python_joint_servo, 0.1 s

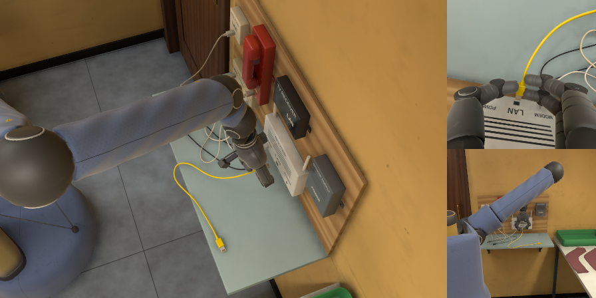R joints 19 124 -41 112 -51 14 35, 464 -823 80, 20 -11 -97, 36 93 -3, 8, tips 0 -16 159, 15 13 160, -15 14 161. Torso joints 567. Base. Camera -102 -1177 1238, 41 34 -85, 64 -77 0
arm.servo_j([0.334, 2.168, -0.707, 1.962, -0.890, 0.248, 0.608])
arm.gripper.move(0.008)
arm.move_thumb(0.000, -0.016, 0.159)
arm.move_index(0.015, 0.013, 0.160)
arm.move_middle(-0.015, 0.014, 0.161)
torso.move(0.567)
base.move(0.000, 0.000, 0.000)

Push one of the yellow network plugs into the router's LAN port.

arm.servo_j([0.307, 2.162, -0.683, 1.940, -0.901, 0.266, 0.577])
arm.gripper.move(0.000)
arm.move_thumb(0.000, -0.012, 0.157)
arm.move_index(0.015, 0.011, 0.159)
arm.move_middle(-0.015, 0.007, 0.158)
